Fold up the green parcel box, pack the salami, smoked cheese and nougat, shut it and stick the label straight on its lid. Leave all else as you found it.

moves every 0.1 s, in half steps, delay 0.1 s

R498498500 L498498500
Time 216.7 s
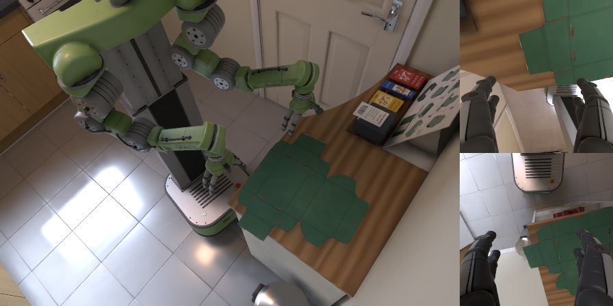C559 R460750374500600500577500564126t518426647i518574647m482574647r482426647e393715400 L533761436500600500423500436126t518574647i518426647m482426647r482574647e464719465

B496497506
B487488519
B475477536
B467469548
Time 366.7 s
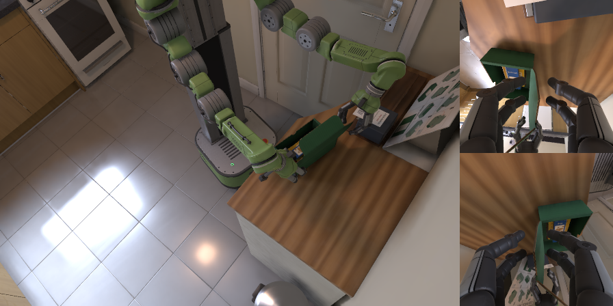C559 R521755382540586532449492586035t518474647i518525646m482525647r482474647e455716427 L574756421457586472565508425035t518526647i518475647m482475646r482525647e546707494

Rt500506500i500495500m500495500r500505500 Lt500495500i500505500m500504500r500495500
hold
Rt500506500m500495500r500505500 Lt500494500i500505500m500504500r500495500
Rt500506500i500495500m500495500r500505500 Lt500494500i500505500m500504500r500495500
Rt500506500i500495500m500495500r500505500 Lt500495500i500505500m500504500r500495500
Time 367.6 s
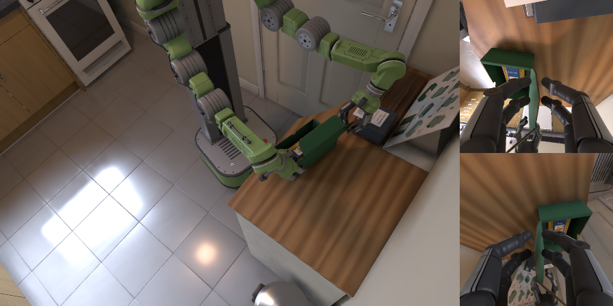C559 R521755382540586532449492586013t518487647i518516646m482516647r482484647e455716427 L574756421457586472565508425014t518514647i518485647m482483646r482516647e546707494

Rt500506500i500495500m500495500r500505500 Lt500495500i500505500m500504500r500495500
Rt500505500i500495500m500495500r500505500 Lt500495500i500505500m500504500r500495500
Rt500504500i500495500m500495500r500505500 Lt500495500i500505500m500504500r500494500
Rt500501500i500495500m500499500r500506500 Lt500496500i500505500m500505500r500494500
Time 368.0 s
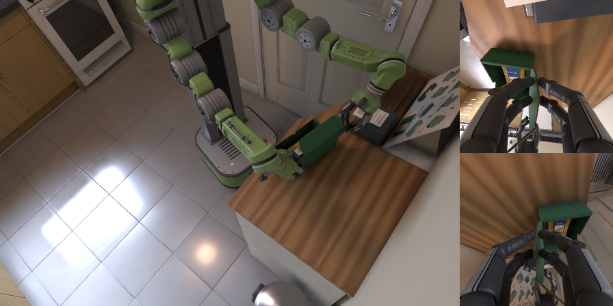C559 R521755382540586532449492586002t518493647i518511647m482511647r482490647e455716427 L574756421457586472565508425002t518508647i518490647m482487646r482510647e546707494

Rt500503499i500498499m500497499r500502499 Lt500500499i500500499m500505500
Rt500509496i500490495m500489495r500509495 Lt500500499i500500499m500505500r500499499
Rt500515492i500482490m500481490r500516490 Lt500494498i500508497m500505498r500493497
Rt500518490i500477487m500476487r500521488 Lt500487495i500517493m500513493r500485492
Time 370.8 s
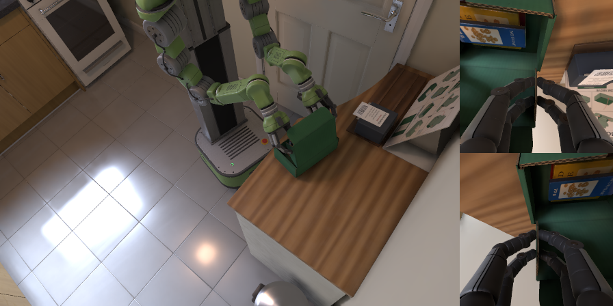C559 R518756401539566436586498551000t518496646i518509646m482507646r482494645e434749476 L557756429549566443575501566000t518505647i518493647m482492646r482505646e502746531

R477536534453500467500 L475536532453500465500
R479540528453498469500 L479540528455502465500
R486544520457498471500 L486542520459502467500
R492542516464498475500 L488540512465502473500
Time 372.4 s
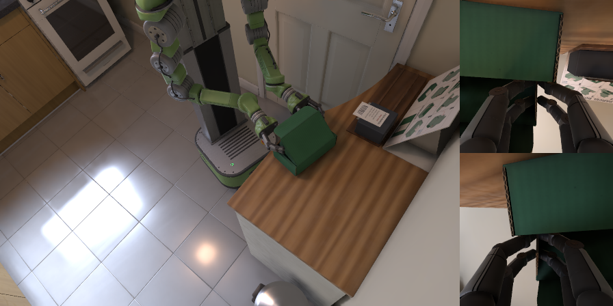C559 R514767409553513416585492552000t518496646i518508646m482507646r482494645e409755489 L549767439563512423577505563003t518509647i518490647m482491646r482509647e494753561

L461494555500502500500t500512499i500490500m500488501r500512499
L463494553t500518499i500485500m500484501r500517499
L467490551502500500500t500518500i500482500m500481501r500518500
L477472542516500508500t500516500i500481500m500480500r500518500
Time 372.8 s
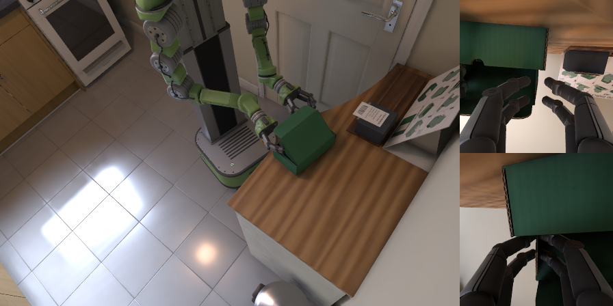C559 R514767409553513416585493552000t518496646i518508646m482507646r482494645e409755489 L541766451562513422578505563028t518523646i518480647m482478647r482521646e494749574

L485452530532502519500t500515500i500481500m500480500r500518500
L490440518542506525500t500516500i500481499m500480499r500519500
L492434510545508529500t500518500i500481500m500476499r500519500
L498436498547506533500t500518500i500481500m500473498r500519500
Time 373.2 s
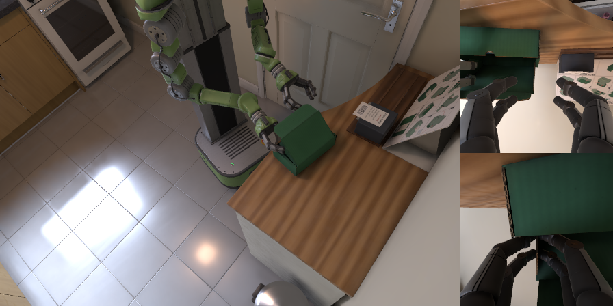C559 R514767409553513416585493552000t518496646i518508646m482507646r482494646e409755489 L538756457557539427579501562069t518543647i518458647m482456647r482542647e494745579

L504442484549504533500i500487500m500485499
L513448470549504535500m500497500
L523452460547502535500m500505501
L529458453545500535500
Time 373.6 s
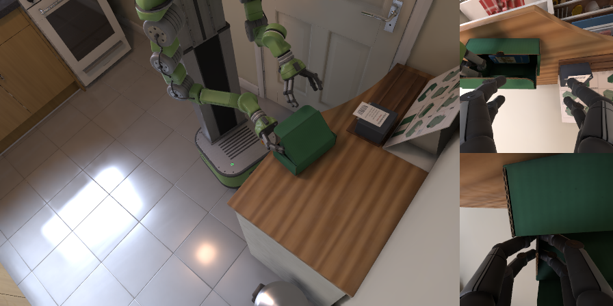C559 R514767409553513416585493552000t518496646i518508646m482507646r482494646e409755489 L539746454541573445581499559099t518558647i518442647m482438646r482558647e495743555

L531470451543498533500m500503500
L535484447541498531500
L541504439539500529500
L543520437537500529500
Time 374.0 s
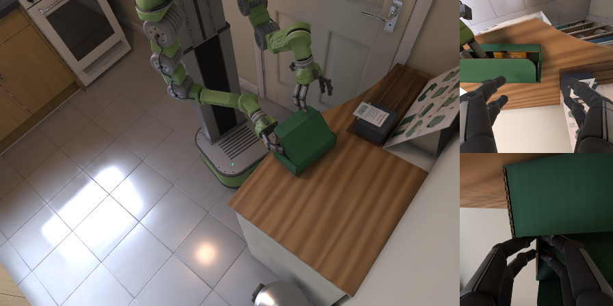C559 R514767409553514416585493552000t518496646i518508646m482507646r482494646e409755489 L546742443521593472581499559100t518558647i518442647m482442647r482558647e506729523

L531530455524500518500
L514536480
L502528498500500500500
hold
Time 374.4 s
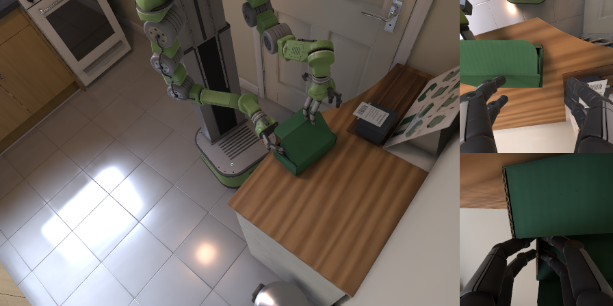C559 R514768408553514416585493552000t518496646i518508646m482508646r482494646e409755489 L552749435510598486581500559100t518558647i518442647m482442647r482558647e515719507

hold
R500498500
hold
hold
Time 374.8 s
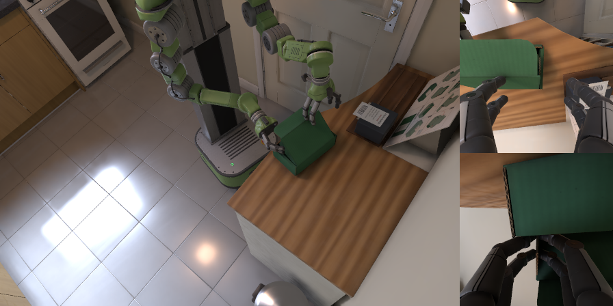C559 R514767409553513416585493552000t518496646i518508646m482507646r482494646e409755489 L551749435511598486581500559100t518558647i518442647m482442647r482558647e515720507

L500500502
L500500502
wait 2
R498498500498500500500t500509496i500487494m500488494r500510496
R498498500498498500500t500501500i500499500m500499500r500501500
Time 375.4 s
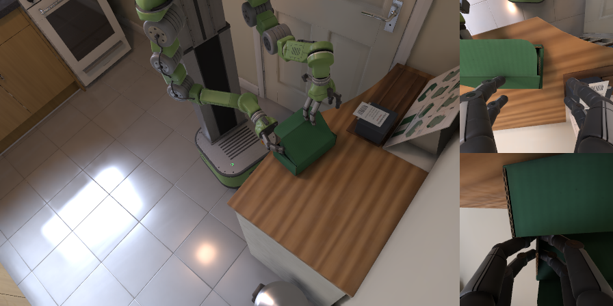C559 R514767409553514416585493552000t519496646i518508646m482507646r482494646e409755489 L552749435510598485581500559100t518558647i518442647m482442647r482558647e515720507

R498496500498498500500t500499500i500501500m500501500r500499500 L498500502
R494496504498498500500t500499500i500501500m500501500r500499500
R480494524498498500500t500498499i500502499m500501499r500498499
R465494545498498502500t500498499i500503499m500502499r500497499
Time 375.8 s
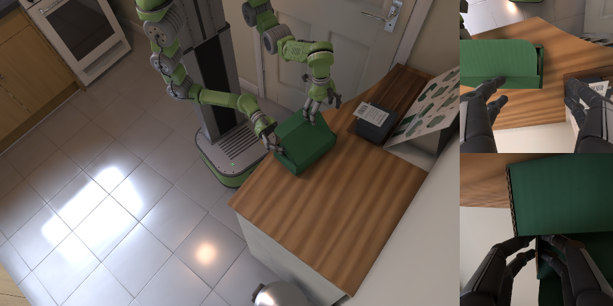C559 R513767409554513417584494553001t519493647i518510646m482510647r482492646e408755489 L552749435511598485581500559100t518558647i518442647m482442647r482558647e515720507

R459494553498498502500t500491499i500508500m500508499r500492500
R459494553t500484499i500514501m500513500r500486501
R459494551t500480500i500518501m500517501r500482501
R461488551502500502500t500482501i500520501m500519501r500480501
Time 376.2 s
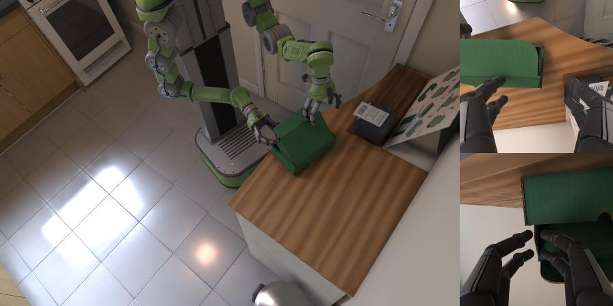C559 R505766419555513417584495555016t519484646i518517646m482516646r482486646e397753491 L552749435511598485581500559100t518558647i518442647m482442647r482558647e515720507

R469458551516498514500t500484500i500520500m500519500r500480500
R479428550531494529500t500484500i500519500m500520500r500480500 Li500501499
R497414534543492537500t500483500i500519500m500520500r500480500
R520410512549492539500t500482500i500519500m500520500r500480500
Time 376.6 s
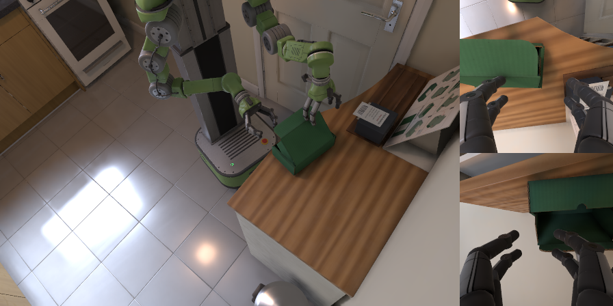C559 R499758429554528420583497555061t519462646i518539647m482538647r482463647e389750489 L552749435511598486581500559100t518558647i518442647m482442647r482558647e515720507

R544418483549494539500t500485500i500515500m500515500r500485500e682508478
R561434455547496537500i500508500e717490448
R567466429539498531500 Li500500501
R564494421532498525500m500501500 Li500500501
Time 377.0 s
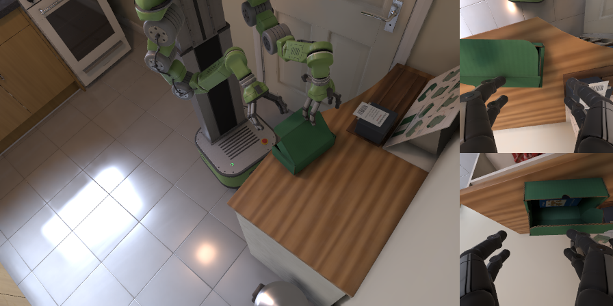C559 R506744427544566439581500558099t519443647i518558647m482557647r482443647e421750484 L552749435511598485581500559100t518558647i518442646m482442647r482558647e515720507

R537506447520500514500 Li500500501
R510500480
R498498498 Li500500501
hold
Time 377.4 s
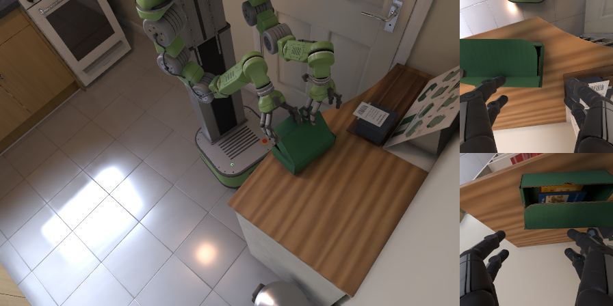C559 R515744416536579450581500559100t519442647i518558647m482558647r482442647e440744474 L552749435510598485581500559100t518558647i518442646m482442647r482558647e515720507

R500502502
R498520508502498500500
R494538514 L500500496
R494534512502498502500 L511496464502498500500i500499500
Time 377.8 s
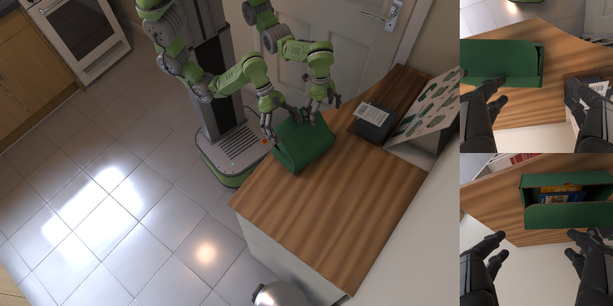C559 R515745416536579451581500559100t519442647i518558647m482558647r482442647e439745474 L552749435510598485581500559100t518558647i518442647m482442647r482558647e515720507

R496516504504498502500 L523494428504498500500
R500508498504500502500i500499500 L522510410502498500500
R500506498504500504500 L510538412502498502500
R500504500504500504500i500498500 L500558422
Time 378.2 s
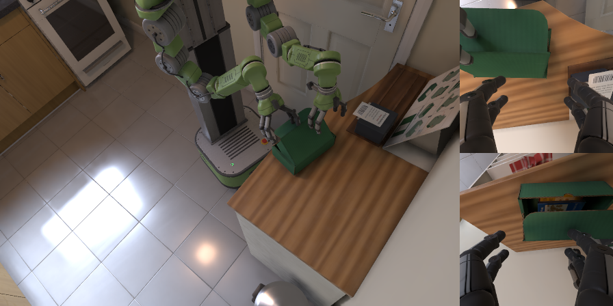C559 R514750418536581453580499560101t519442647i518559647m482558647r482442647e437746475 L555750423510599488580499560100t518558647i518442647m482442647r482558647e519716496

R500504500 L497566430
R500504500502500502500 L503578446
R500504500i500498500 L509584464
R500504500i500498500 L502574488
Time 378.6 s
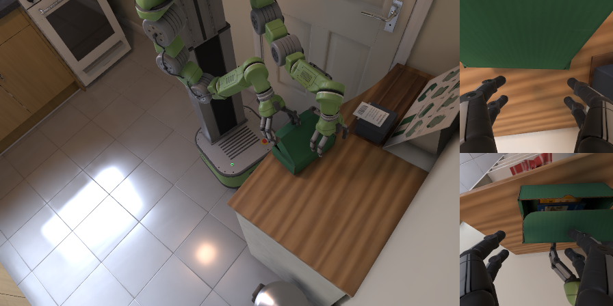C559 R514751417534583455580499560101t519442647i518559646m482558647r482442647e438745475 L556765408509599490580499560100t518558647i518442647m482442647r482558647e522716485

R500506500 L494552508
R500506500 L490526514
R500508498500500502500 L494508508
R502512496502502504500i500498501
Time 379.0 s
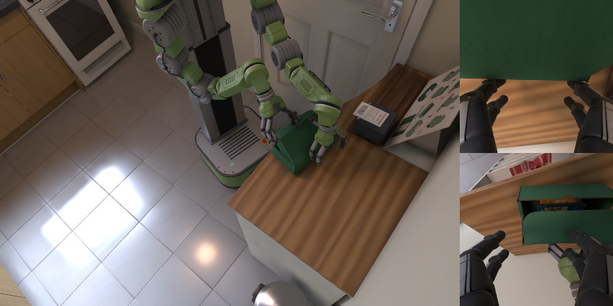C559 R514752417534583456580499560101t519442647i518559646m482558647r482442647e438745475 L555777407509599489580500560100t518558647i518442647m482442647r482558647e521721486

R504520494500502502500 Li500500499
R502524494494502498500i500497501
R500528496490502496500
R498530502484502490500
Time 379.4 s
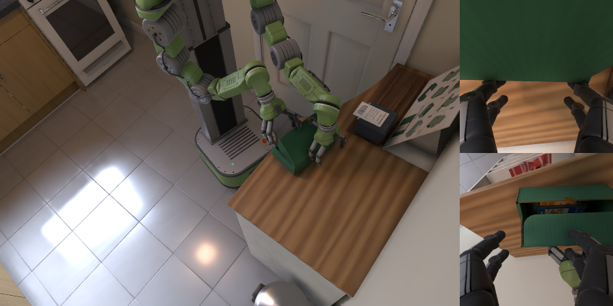C559 R515755417534583456580499560100t519442647i518558646m482558647r482442647e437746475 L555777407509599488580500560100t518558647i518443647m482442647r482558647e521721486

R494530508478502486500 Lt501499500
R490532512474502485500
R490532512472502483500i500497501m500500499
R488534514472502481500 Li500499500
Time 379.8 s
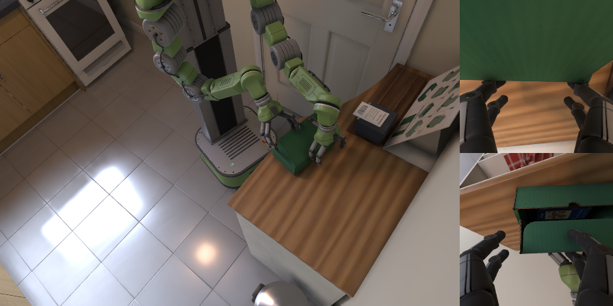C559 R514760418542573446580499560100t519442647i518558646m482558647r482442647e427750481 L555777407509599488580500560100t518558647i518442646m482442647r482558647e521721486

R488534514472502483500
R492522510480500490500m500499500
Ri500497501
R498502502
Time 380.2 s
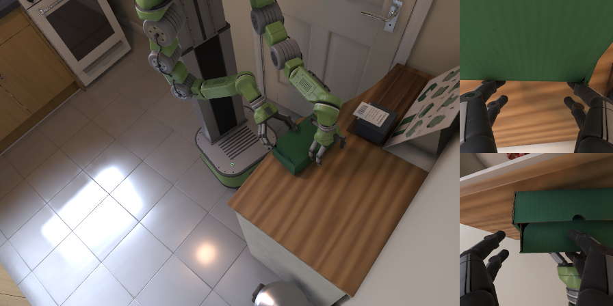C559 R512766420549558435580499560100t519442647i518558646m482558646r482442647e413753487 L555777407509599488580500560100t519558647i518442646m482442647r482558647e521721486

hold
Ri500497501 Lt500498500i500503500m500503500r500498500
R496504502512502508500 Lt500492500i500509500m500508500r500493500
R494508506526502519500 Lt500488500i500513500m500512500r500489500
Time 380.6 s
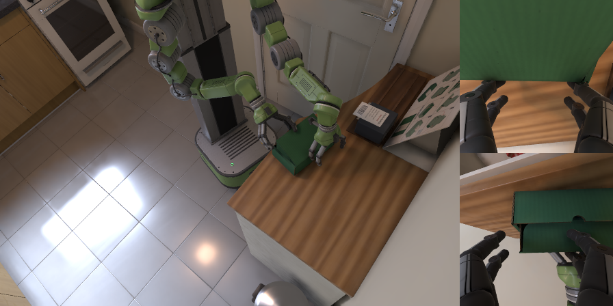C559 R512766420549558435580500560100t519442647i518558647m482558646r482442647e413753487 L555777407509599488580500560099t519558647i518442646m482442646r482558647e521721486

R496510506532500525500i500498501m500499501 Li500513500m500512500r500488500
R496512506530500525500 L502496500t500494500i500513500m500512500r500488500
R496516506528500523500 L506478496500502502500t500496500i500513500m500512500r500488500
R498518506524500520500i500500499 L512454494500504500500t500496500i500513500m500512500r500488500
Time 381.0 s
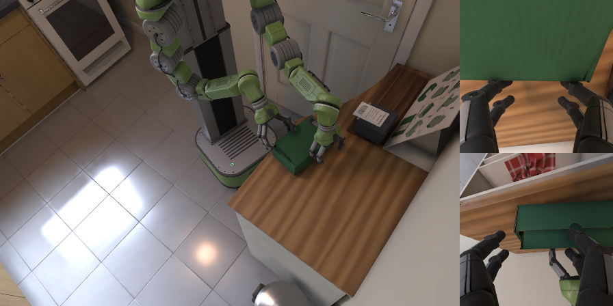C559 R511769421539576448580499560099t519442647i518556647m482558647r482442647e422752483 L555777407509599488580500560075t519546647i518455646m482455646r482545647e521721486

R498518506518500514500i500502499 L524434516496520492500t500494500i500512500m500512500r500488500
R496520504512500510500e514498492 L535428547492538484500t500493500i500512500m500512500r500488500e501504544
R496516504e512506494 L541434567492546476500t500489500i500512500m500512500r500488500
R498512504m500499500e506506498 L539448571497546470500t500488500i500510500m500511500r500489500
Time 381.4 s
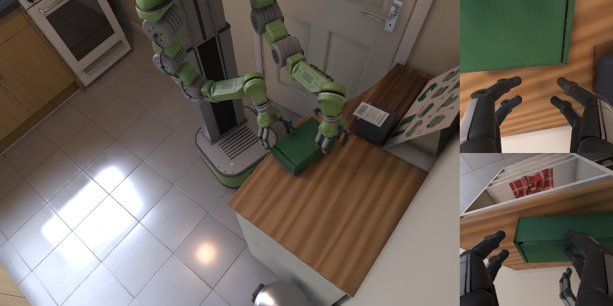C559 R510773422531586459580499560099t519442647i518557647m482558647r482442647e428750480 L560765410512598484588497548054t519540647i518470646m482469647r482532647e522720490

Re504504500 L535470569501544466500t500488500i500504500m500505500r500494500
R500500500500498502500 L533484567503542464500t500488500i500503500m500504500r500496500
R500478492500488506500 L529496567505538460500t500491498i500514496m500514496r500485495
R500452482500478508500 L527500567505536458500t500499500i500501500m500501500r500498500
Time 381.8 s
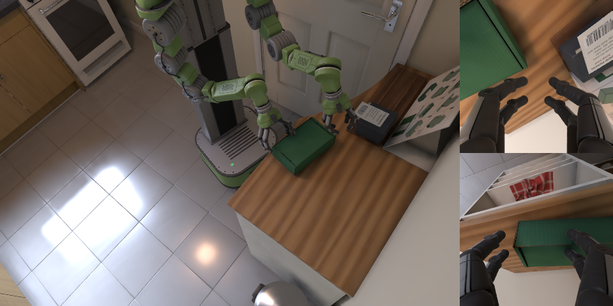C559 R510775423530586460580500560100t519442647i518558647m482558647r482442647e428751480 L569757424528593475595476518032t519526647i518478646m482478647r482522647e518726504

R501450474502468512500 L527502569505538458500t500499500i500500501m500501500r500499500
R501466470502462516500 L527504569505538458500t500499501i500494502m500494502r500506502
R503478466502458516500 L527504569505536458500
R503482466502458516500 L525504568505536458500
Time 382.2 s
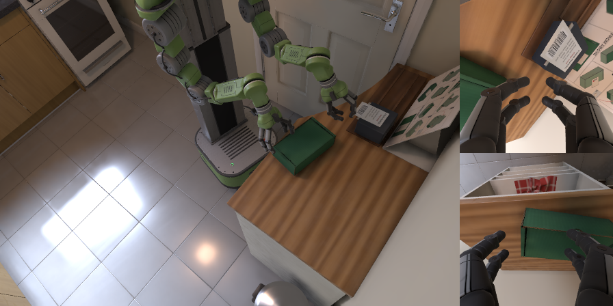C559 R510767418531589467565505576100t519442647i518558647m482558647r482442647e434748475 L575757438547582467585448491025t519522646i518481646m482482646r482518646e511735521

R501484466502458516500m500501500 L527508567503536458500
R501484466502458516500 L525512564501534456500
R501484466504458516500 L523520556495530454500
R501486466504458516500 L519532546489524452500
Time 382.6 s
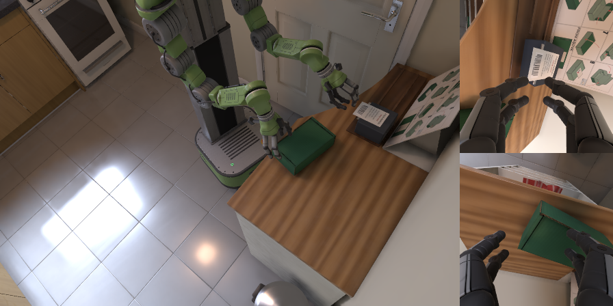C559 R511763411529593478537510592100t519442647i518558647m482558647r482442647e441744466 L581758452560566455560426470025t519520647i518479647m482480647r482520646e501742539

R503486466502458516500 L513550530479512454500
R503486466502458516500 L508562514471504455500
R503486466502458516500 L500546504477502472500
R503486466502458516500 L496520500488502488500
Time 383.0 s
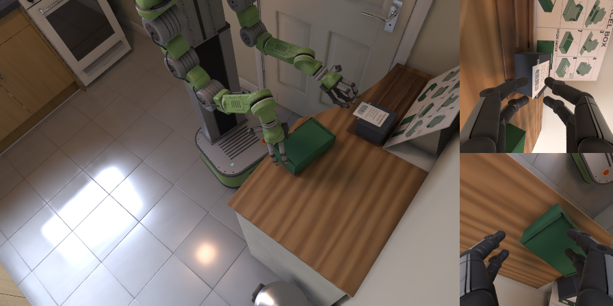C559 R512761404522597489505510599100t519442647i518558647m482558647r482442647e448737457 L585766458572538442529407475025t519520647i518479647m482480647r482520646e490747553

R503486468502458516500
R501486468502458516500e527454467 Le500504500
R501484468502458514500
R501484470502458514500
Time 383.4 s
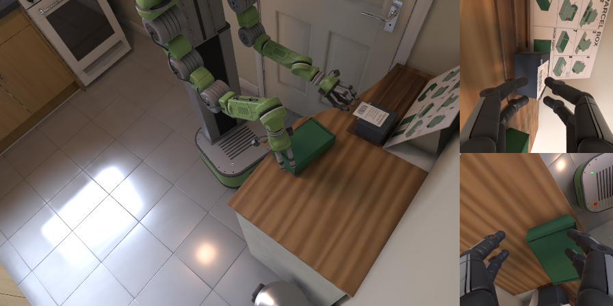C559 R512758396512599496473507596100t519442647i518558647m482558647r482442647e455729448 L585769458573531439524405480025t519520647i518479647m482480647r482520646e488748554

R503486470500458516500
R503486470500460514500
R500490480500474510500
R498494494500490504500
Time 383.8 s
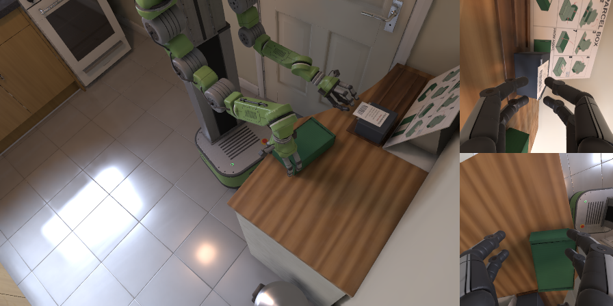C559 R513756390502600500444501583100t519442647i518558647m482558647r482442647e461720441 L585769458573531439524405480025t519520647i518479647m482480647r482520646e488748554

hold
hold
hold
hold
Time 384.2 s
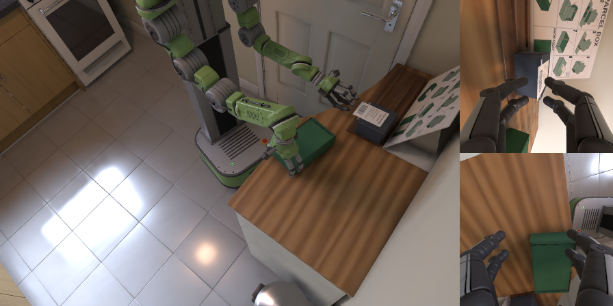C559 R512755389500600500440500580100t519442647i518558647m482558647r482442647e462719440 L585769458573531439524405480025t519520647i518479647m482480647r482520646e488748554

R500500500 L498500500
hold
R498500502
hold
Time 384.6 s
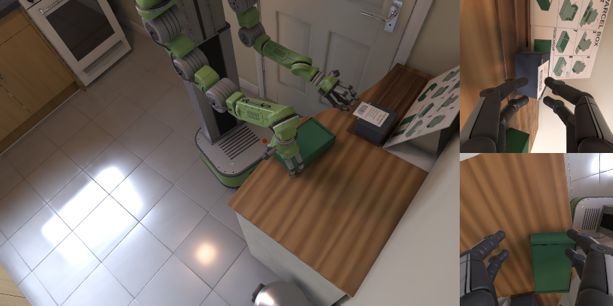C559 R513755388500600500440500580100t519442647i518558647m482558647r482442647e462719440 L585769458573531439524405480025t519520647i518479647m482480647r482520646e488748554

hold
hold
L506502494
L512506488
L522506480
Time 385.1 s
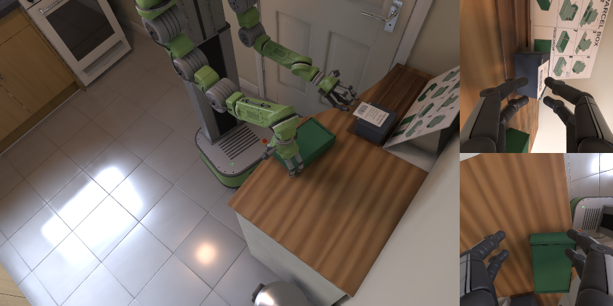C559 R513755389500600500440500580100t519442647i518558647m482558647r482442647e462719440 L585769457573531439524405480025t519520647i518479647m482480647r482520646e489748554

L528502477
L526498479
L516498486
L506498494
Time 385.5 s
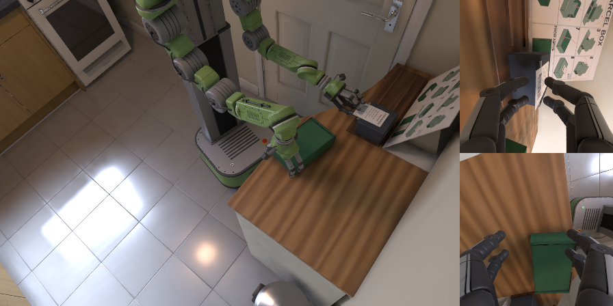C559 R513756388500600500440500580100t519442647i518558647m482558647r482442647e462719440 L591770452573531439524405480025t519520647i518479647m482480647r482520646e493749548

hold
hold
hold
hold
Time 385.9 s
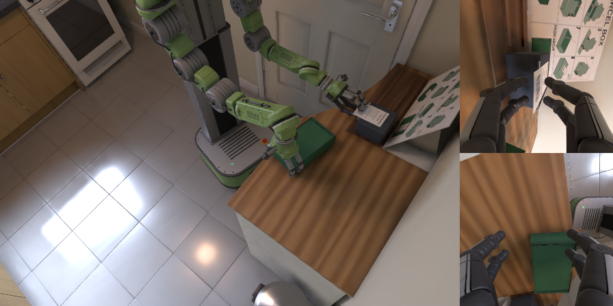C559 R513755389500600500440500580100t519442647i518558647m482558647r482442647e462719440 L592770452573531439524405480025t519520647i518479647m482480647r482520646e494750547

hold
L498496502
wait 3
Rt500505500i500496500m500496500r500504500 L500500498t500495500i500505500m500505500r500495500
L502502498
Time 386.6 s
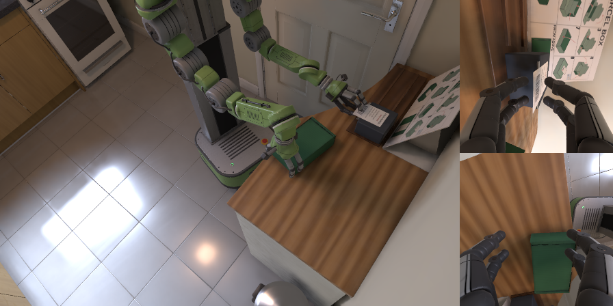C559 R513755389500600500440500580100t519442647i518558647m482558647r482442647e462719440 L592770452573531439524405480025t519520647i518479647m482480647r482520646e494749547

Ri500495500m500496500r500504500 Lt500495500i500505500m500505500r500495500
Rt500502500i500495500m500496500r500504500 Lt500495500i500505500m500505500r500495500
Rt500502500i500495500m500496500r500504500 L498498500t500495500i500505500m500505500r500495500
Ri500495500m500496500r500504500 Lt500495500i500505500m500505500r500495500
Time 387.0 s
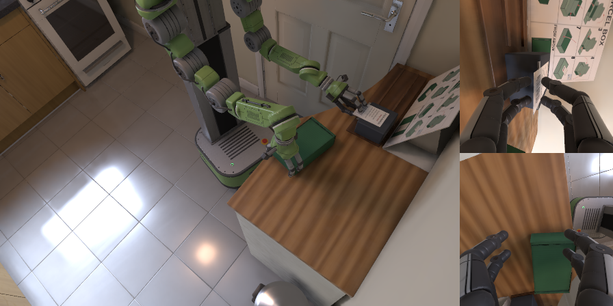C559 R513756388500600500440500580090t519447647i518553647m482554647r482446647e462719440 L592770451573531439524405480014t519514647i518484647m482485647r482515647e495750547

Rt500503500i500495500m500496500r500504500 Lt500495500i500505500m500506500r500495500
Rt500503500i500495500m500496500r500505500 Lt500495500i500505500m500506500r500495500
Rt500503500i500495500m500496500 Lt500495500i500505500m500506500r500495500
Rt500503500i500495500m500495500r500505500 L498496502t500498500i500505500m500505500r500495500
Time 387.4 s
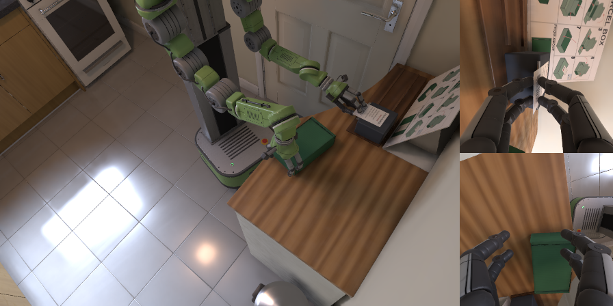C559 R513756388500600500440500580081t519450647i518547647m482549647r482451647e462719440 L592770451573531439524405480002t519508647i518490647m482491647r482509647e495750547

Rt500503500i500495500m500495500r500505500 L498484502502498502500t500498498i500503498m500504498r500496498
Rt500504500i500495500m500495500r500505500 L500470502504500504500t500493496i500509495m500510494r500491495
Rt500504500i500495500m500495500r500505500 L500462500504500506500t500489494i500514492m500515491r500485491
Ri500495500m500495500r500505500 L496458502504500506500i500515493m500516491r500485492
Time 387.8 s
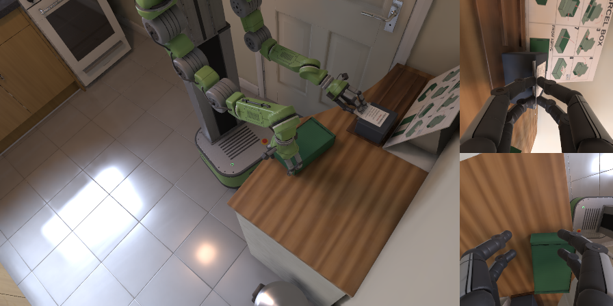C559 R513756388500600500440500580072t519453647i518542647m482544647r482457647e462719440 L592767451573533440525406479000t519506646i518493646m482493647r482507646e495749546

Rt500504500i500495500m500495500r500505500 L492446506i500514493m500515493
Rt500505500i500495500m500495500r500505500 L482442508502502502500
Rt500505500i500495500m500495500r500505500 L450456493502508502500
Rt500505500i500495500m500495500r500505500 L414476476502516502500
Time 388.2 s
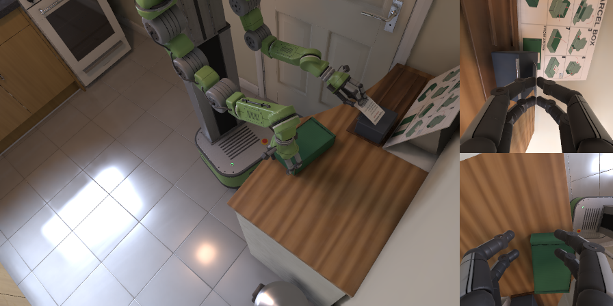C559 R513756389500600500440500580062t519458647i518536647m482539647r482462647e462719440 L591757452571536440528407477000t519505645i518494645m482494646r482506645e495747546

Rt500505500i500495500m500495500r500505500 L397488468500520500500
Rt500505500i500495500m500495500r500505500 L395490466500522500500
Rt500505500i500495500m500495500r500505500 L397492464500520500500
Rt500505500i500495500m500495500r500505500 L397494460498516500500
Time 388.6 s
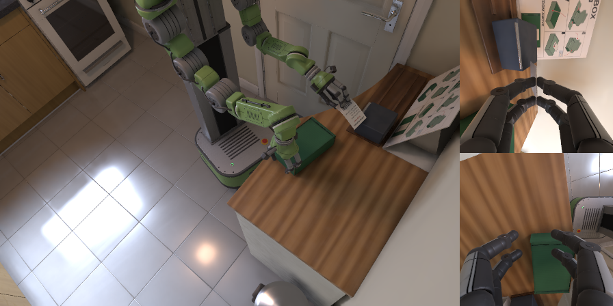C559 R513755389500600500440500580051t519464647i518531647m482533647r482467647e462719440 L571754446563538432525407472000t519505645i518494645m482495646r482506645e492746553

Rt500505500i500495500m500495500r500505500 L397502454498512500500
Rt500505500i500495500m500494500r500506500 L401504448500508500500
Rt500505500i500495500m500494500r500506500 L401506444
Rt500505500i500495500m500494500r500506500 L403508442
